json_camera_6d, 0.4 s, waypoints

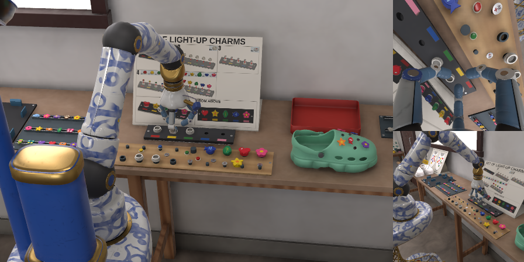R -63 -13 2067, 4 81 58, -94 22 -25, 30, tips 0 -23 132, 20 12 132, -20 11 132. Base. Camera 1236, -4 -81 -58
{"arm": {"position": [-0.063, -0.013, 2.067], "rotation": [0.336, 0.538, -0.773, -0.941, 0.224, -0.253], "gripper": 0.030, "thumb": [0.000, -0.023, 0.132], "index": [0.020, 0.012, 0.132], "middle": [-0.020, 0.011, 0.132]}, "base": [0.000, 0.000, 0.000]}

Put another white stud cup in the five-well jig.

{"arm": {"position": [-0.178, 0.055, 1.992], "rotation": [0.335, 0.529, -0.780, -0.941, 0.222, -0.254], "gripper": 0.030, "thumb": [0.000, -0.022, 0.132], "index": [0.019, 0.012, 0.132], "middle": [-0.020, 0.011, 0.132]}, "base": [0.000, 0.000, 0.000]}
